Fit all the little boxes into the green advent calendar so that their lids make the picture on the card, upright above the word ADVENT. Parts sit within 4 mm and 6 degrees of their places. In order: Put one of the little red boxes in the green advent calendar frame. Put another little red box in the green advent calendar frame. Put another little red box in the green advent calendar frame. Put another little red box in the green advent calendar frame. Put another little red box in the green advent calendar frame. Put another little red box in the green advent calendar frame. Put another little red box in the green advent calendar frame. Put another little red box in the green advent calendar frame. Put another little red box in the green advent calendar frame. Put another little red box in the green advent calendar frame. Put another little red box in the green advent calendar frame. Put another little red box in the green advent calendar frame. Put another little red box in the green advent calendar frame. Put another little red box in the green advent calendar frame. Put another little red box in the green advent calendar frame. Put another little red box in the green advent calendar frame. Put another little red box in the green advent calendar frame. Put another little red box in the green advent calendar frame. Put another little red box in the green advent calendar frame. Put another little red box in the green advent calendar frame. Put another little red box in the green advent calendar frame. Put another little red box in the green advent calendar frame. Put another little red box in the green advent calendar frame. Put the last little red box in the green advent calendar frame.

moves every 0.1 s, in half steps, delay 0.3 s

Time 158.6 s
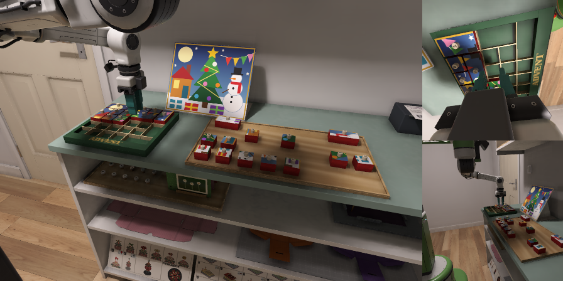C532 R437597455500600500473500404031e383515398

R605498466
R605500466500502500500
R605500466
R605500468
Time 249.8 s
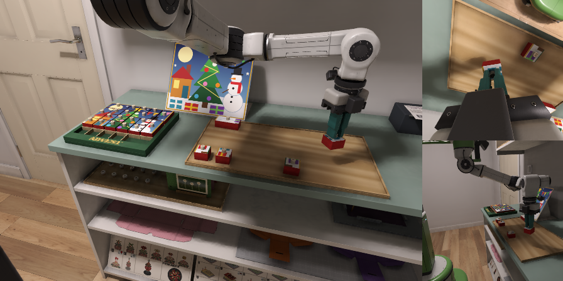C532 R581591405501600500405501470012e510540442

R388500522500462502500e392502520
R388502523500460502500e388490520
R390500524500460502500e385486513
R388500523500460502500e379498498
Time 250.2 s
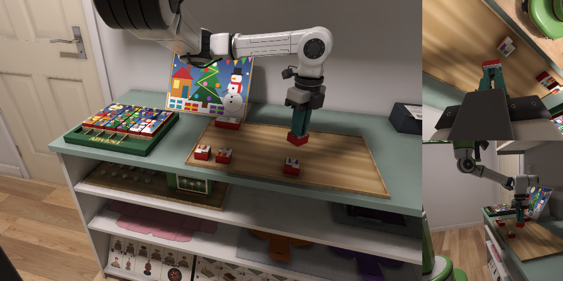C532 R558591410501600500417501444012e488542449

R388500522498462502500e373506485
R388500522498462502500
R388500522500460502500
R390500522500460502500
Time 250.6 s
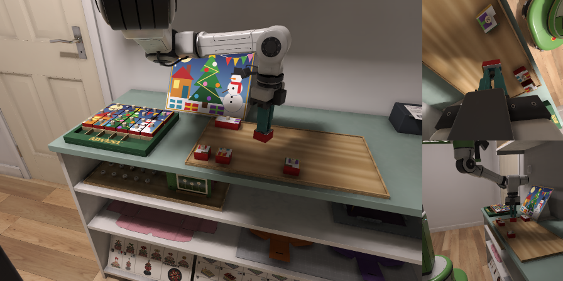C532 R534591415501600500437501422012e463541451

R390500524500462502500
R388500523500462502500
R388500522500460500500
R390500522500460500500
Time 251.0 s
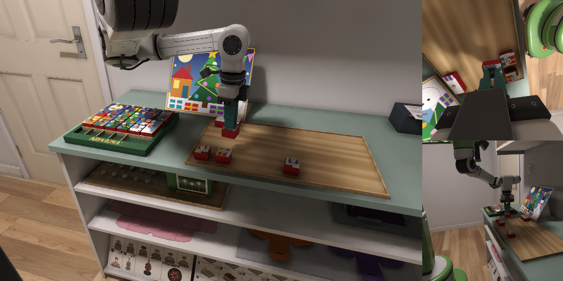C532 R510591420500600500463500407012e434542443

R390500522500462502500
R390500522500462502500
R390498524500460500500
R390498524500460500500
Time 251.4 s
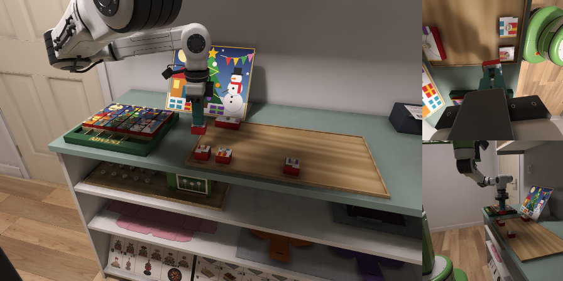C532 R487592425501600500491500400012e407538425

R390500522500462502500
R390500522500462502500e455468397
R390500522500462500500e466470403
R390500522500460500500e478484408
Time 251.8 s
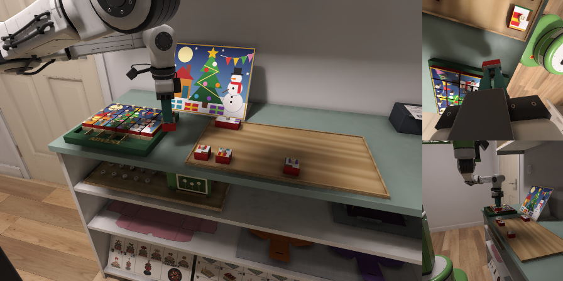C532 R463591430500600500520500402012e388532401

R390500524502460502500e489504416
R390498524502462502500e493500430
R390500522500462500500
R390500522500460500500
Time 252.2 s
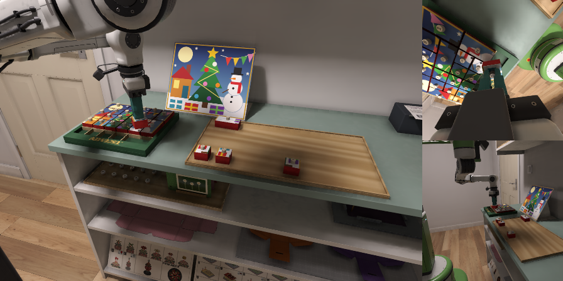C532 R439592435500600499548499412012e381527380

R390502522500460502500
R392502522500462502500
R400506521500462500500
R411508518502460500500e501502492
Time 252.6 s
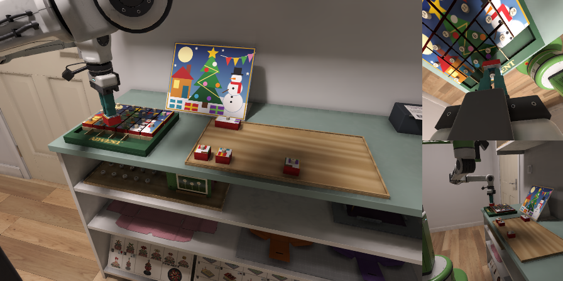C532 R416592440500600500571499429012e380527367

R432510513502460502500e500500498
R450510510500462502500
R471508508500470502500
R483506504500478500500
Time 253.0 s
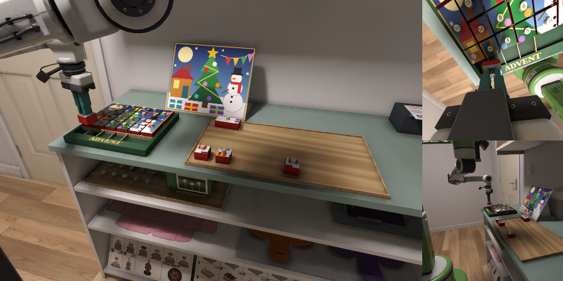C532 R395593444500600500588499453012e380527363

R494504501500488500500
hold
hold
hold
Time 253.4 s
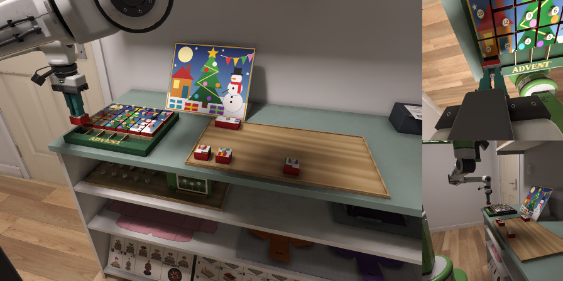C532 R389595445500600499596500472012e380528364

hold
hold
hold
R500500498
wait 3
R500510500
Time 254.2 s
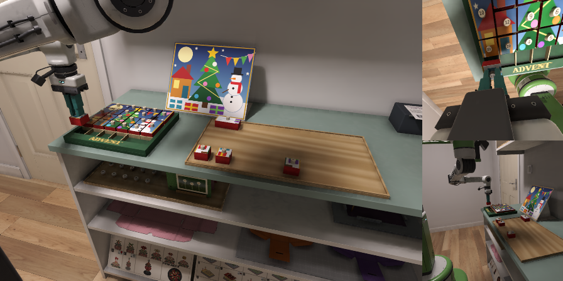C532 R389595445500600499596500472012e380528364

R500520498
R500524498
R500524500500498500500
R500524500
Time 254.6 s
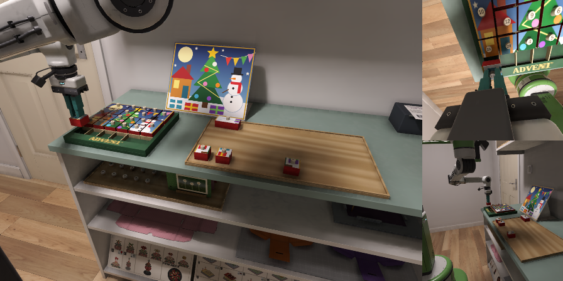C532 R389597445500600499596500472012e380529364

R500522500
R500520500
R502518500
R500516498
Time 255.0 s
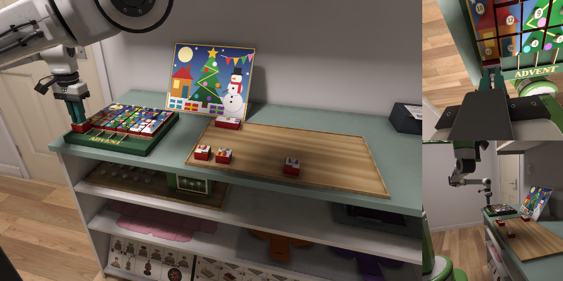C532 R389602445500600499596500473012e381532364

R500508500
R500504500
hold
hold
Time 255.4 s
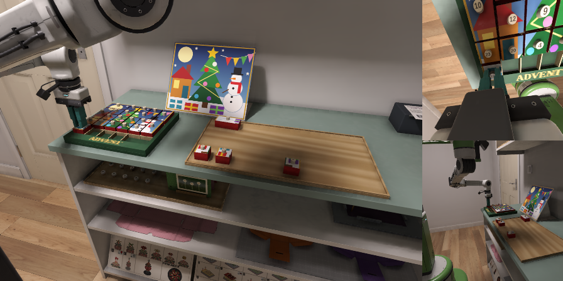C532 R389606445500600500596500473012e382534364

R500500500500500500510
R500500500500500500507
hold
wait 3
R500496498500502500508
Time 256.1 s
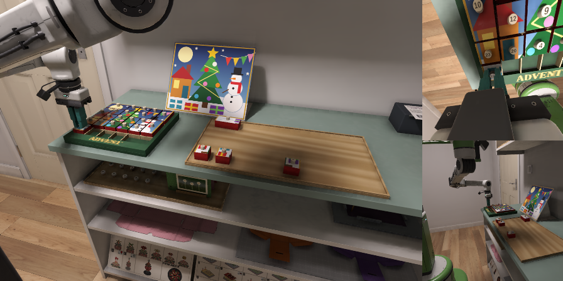C532 R389606445500600499596500473012e382534364

R500484498500506500500
R502472500502512500500
R516466500500520500500e492474501
R536468499500528500500e492474503
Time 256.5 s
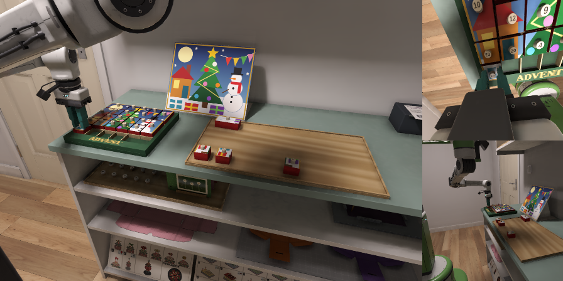C532 R389605445500600499596500472020e382534364

R561476496500532500500e495484507
R583484495500532500500e498496512
R600492495500532500500e501504522
R610498494500532500500e502506533
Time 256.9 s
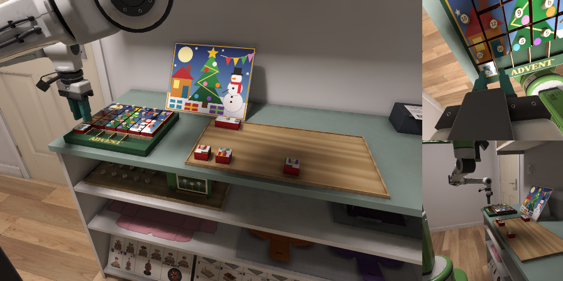C532 R395599445500600500590500457030e381530364

R614500491498532498500e503508541
R614498489498532498500
R612500489500530500500
R613500487500532500500
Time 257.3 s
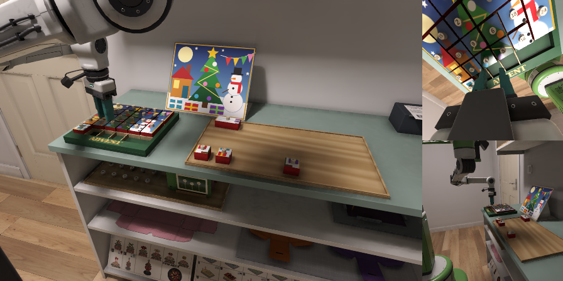C532 R416597443499600500577501436030e381530368

R613500483500532498500
R614500481500532498500
R612498477500532500500
R611498472500532500500
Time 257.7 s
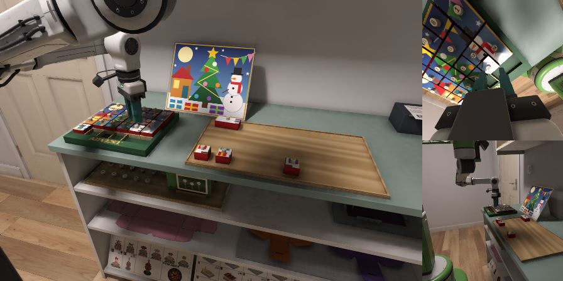C532 R440597441500600500560500420030e382533380

R609500466498532500500
R608500462498532500500
R605500457500532500500
R603500451500532498500
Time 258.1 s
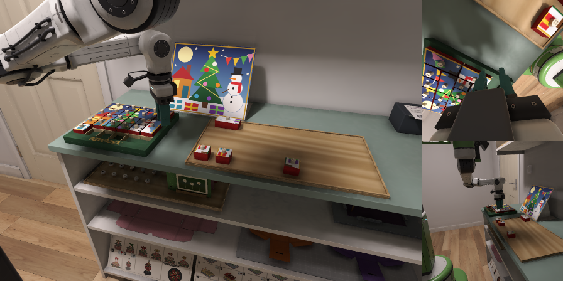C532 R464597435500600500539500408030e389538397

R600502445500532498500e581526585
R595504440500532500500e590504599
R585508441500532500500e593504587
R574510443500532500500e591520562
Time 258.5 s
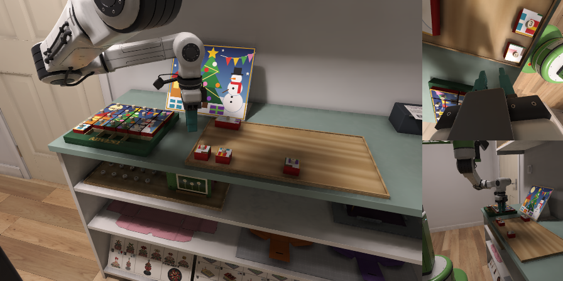C532 R487598425500600500516500401030e402545416

R557512453498530498500e574520538
R539512465498530500500e553512525
R523510479500526500500e534504517
R512508487500518500500e519500511
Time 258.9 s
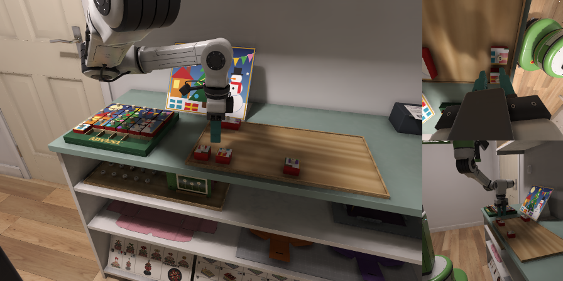C532 R504599413500600500492500400030e423547433

R505504495500510498500
hold
R500500500500500500500
hold
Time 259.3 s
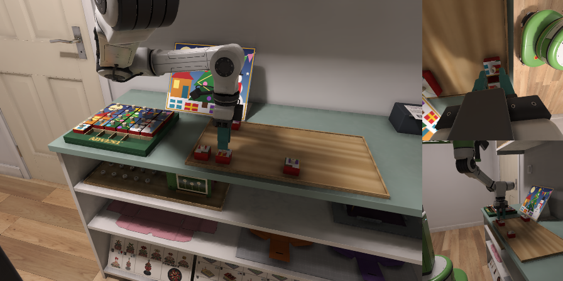C532 R508602409500600500476500403030e431549438

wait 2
R500514500
R500526500
R498524500
R498514500500500500470
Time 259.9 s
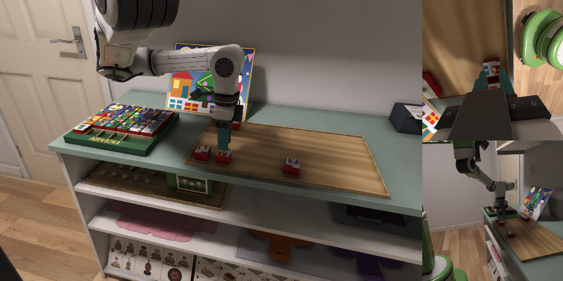C532 R509602409500600500476500403030e431549438

R500508498
R500504500
hold
R500500500
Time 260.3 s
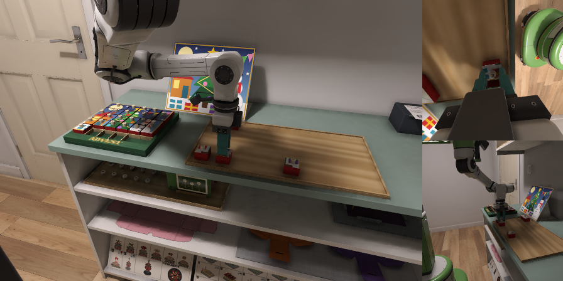C532 R508606409500600500476500403030e430550436

hold
hold
hold
hold
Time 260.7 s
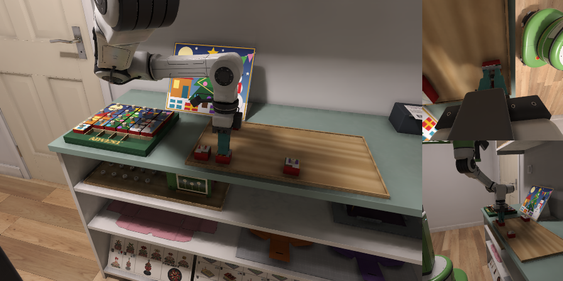C532 R508607409500600500476500403012e430550436

R500482500
R500464500
R500452500500496500500e509472523
R498448502500488500500e510460530
R489452511500478500500e492462517
R475462525500470500500e469456506
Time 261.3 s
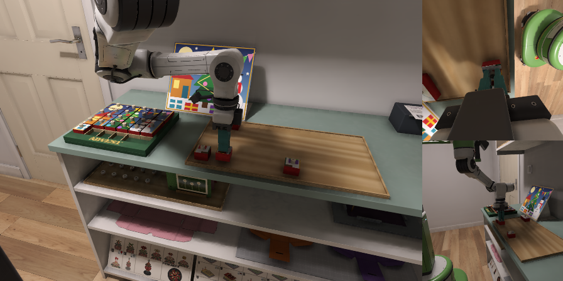C532 R508603409500600500476500403012e431549437

R456474543500466500500e437444492
R438484556500464500500e412450466
R421492562500464500500e393460437
R411498563500466500500e391464421
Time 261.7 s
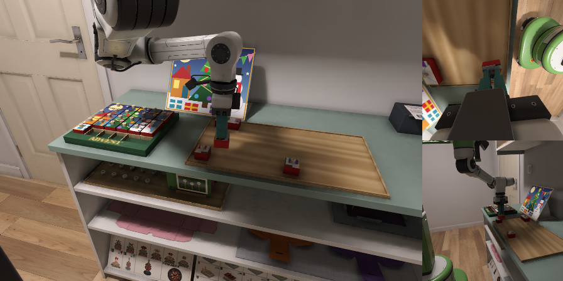C532 R506594411500600500490500400012e429540441

R403500560500466500500
R398500553500466500500
R393500546502466502500
R392500538502466502500e430488392
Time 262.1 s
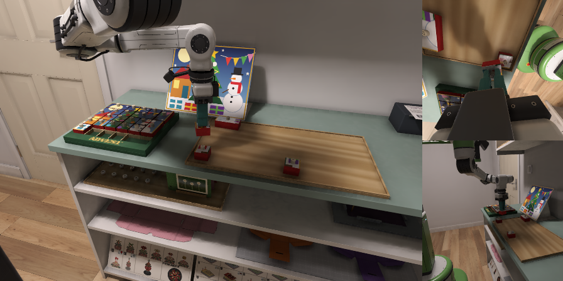C532 R490591424500600500517500401012e407531430

R391500532500466500500
R389500528500464500500
R388500522500466502500
R387500517500466502500
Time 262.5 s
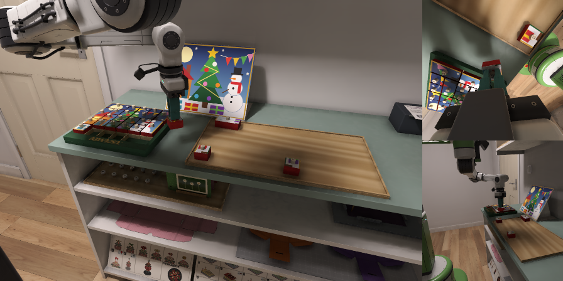C532 R468592434500600500541500409012e390526408

R385500513500466500500
R386500511500466500500
R386500509502464500500
R386502505502464500500e494486439
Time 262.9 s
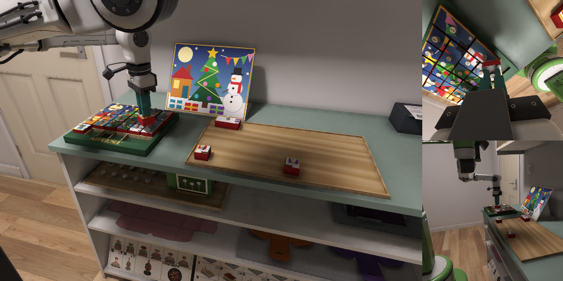C532 R444592439500600500563500422012e381522387

R395506504500466502500
R407510504500466502500
R429510503500466500500
R447510501500466500500
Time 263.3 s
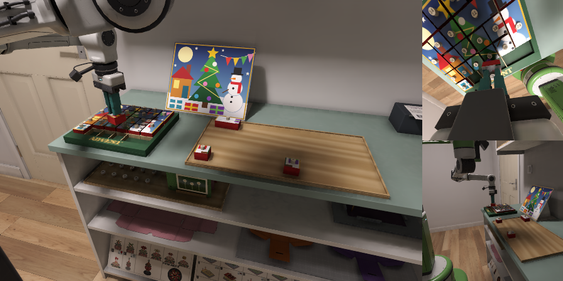C532 R419592441501600500581500441012e378520371

R467508502500472502500
R482506500500480502500
hold
hold
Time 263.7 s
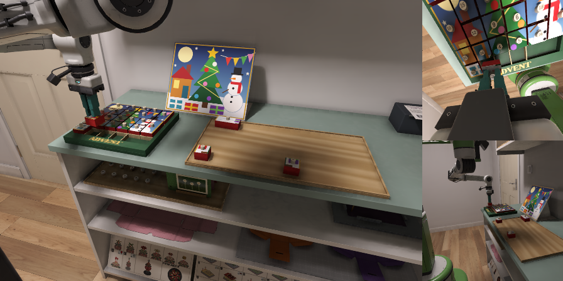C532 R403594442500600500593499463012e378521365

hold
R500510500
R500522500500498500500
R500526500
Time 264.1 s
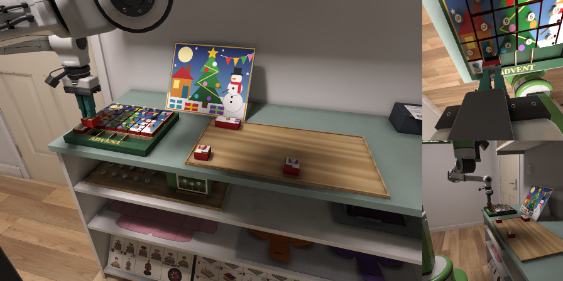C532 R400595442500600500596500472012e378522364

R500526498
R500524498
R500522500
R500520500
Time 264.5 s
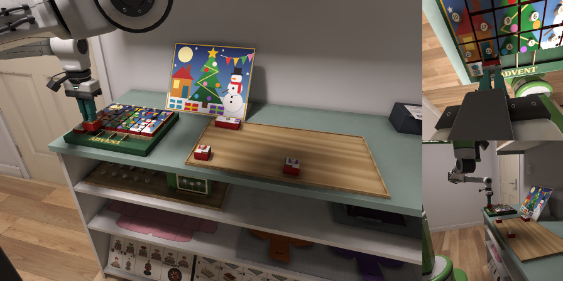C532 R400599442500600499596500473012e379524364

R500518500e501506504
R500514500e500502500
R500508500e500502500
Re500502498
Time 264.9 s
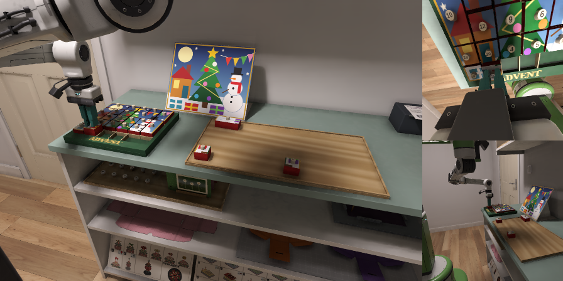C532 R400604442500600499596500473012e380527364

hold
hold
R500500500500500500510
R500500500500500500507
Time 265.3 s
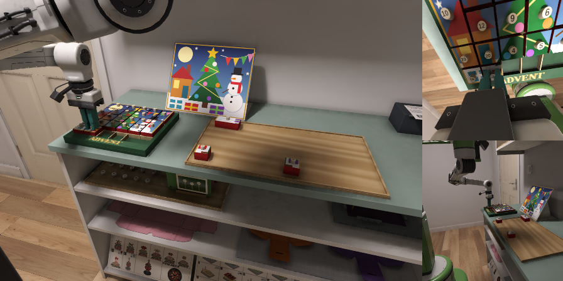C532 R400606442500600500596500473012e380528365

hold
hold
hold
hold
R500492498500504500511
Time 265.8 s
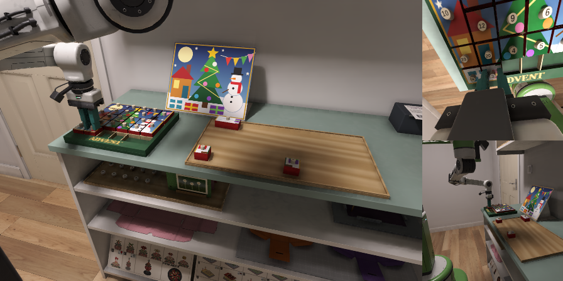C532 R400606442500600500596500473022e380528365

R500478498500510500500
R510468503500518500500
R525466507500528500500
R547472512500536500500
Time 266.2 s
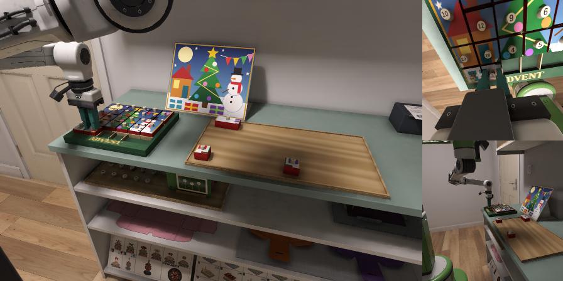C532 R400605442500600500596500471019e380527365

R570480517500538500500e497486540
R592488520500538498500e501492557
R607496516500538498500
R612498509500538500500
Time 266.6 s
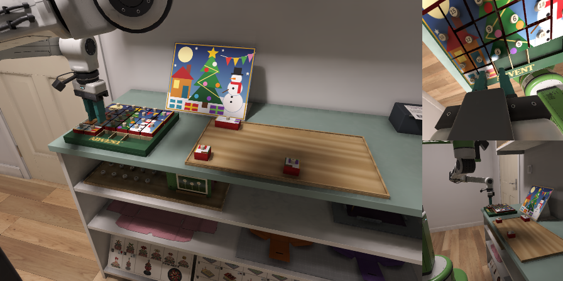C532 R408598444500600500587500451030e379523367

R615500501500538500500
R614500493500538500500
R613500485500538500500
R612498477500538500500e526512576
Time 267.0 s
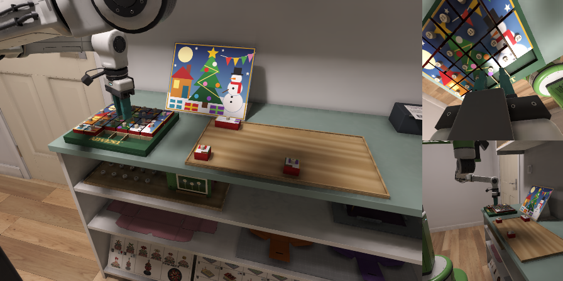C532 R430597447500600500570500428030e380523380

R609500466500536498500e530510575
R605500455498536500500
R602498445498538500500
R597500438500538498500
